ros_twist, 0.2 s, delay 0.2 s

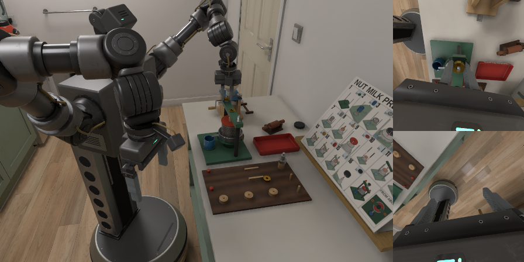R 422 -387 344, 0 0 -100, 0 -100 0, 110. L 413 289 217, 0 0 -100, 92 38 0, 25. Base. Camera 686 -755 768, -31 77 -56, 93 36 -2

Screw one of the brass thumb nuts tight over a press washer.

right_twist: {linear: {x: 0.000, y: 0.000, z: 0.000}, angular: {x: 0.00, y: 0.00, z: 0.00}}
right_gripper: {position: 0.110}
left_twist: {linear: {x: -0.002, y: -0.001, z: -0.001}, angular: {x: -0.02, y: 0.00, z: -1.98}}
left_gripper: {position: 0.000}
cmd_vel: {linear: {x: 0.000, y: 0.000}, angular: {z: 0.00}}
